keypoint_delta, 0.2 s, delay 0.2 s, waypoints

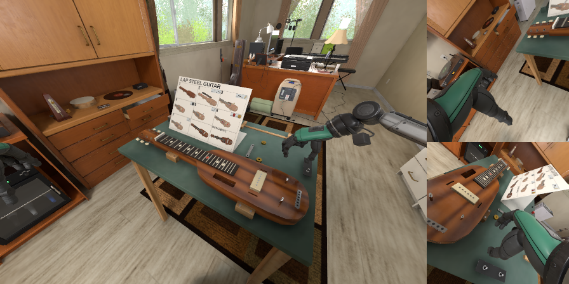R 307 366 377, 0 100 1, -87 -1 50, 54, tips 15 12 125, 23 82 126, 6 81 125, -10 40 66, -21 39 59. L -452 280 210, 1 100 1, 47 0 -88, 96, tips 15 12 123, 21 -106 124, 4 -106 125, -13 -107 122, -28 -104 102. Base. Head 0 30. Camera 1288, 0 62 78, 100 0 0

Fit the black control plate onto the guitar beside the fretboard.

R500500500504501498496501503t500500500i500500500m500500500r500500500l500500499 L500500500499501501499501501t500500500m500500500r500500500 B499426511
